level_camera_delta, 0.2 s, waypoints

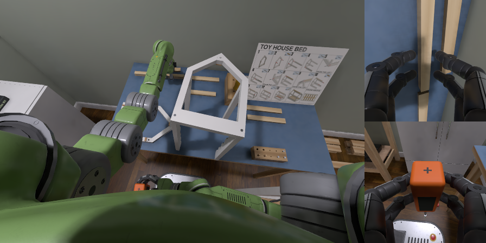R -165 661 8, -89 45 4, 3 -3 100, 34, tips 19 -22 144, 18 28 147, -18 27 146, -18 -24 143. L -77 682 668, 3 93 37, 9 -37 92, 29, tips 19 23 147, 18 -23 147, -18 -22 147, -18 22 147. Base. Camera 732, 0 90 44, 100 0 0

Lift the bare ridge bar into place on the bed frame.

R500499500500500500485t500536480i499444464m499446465r499551463 L500517507501500499501t500500500i500500500m500500500r500500500 B500500500
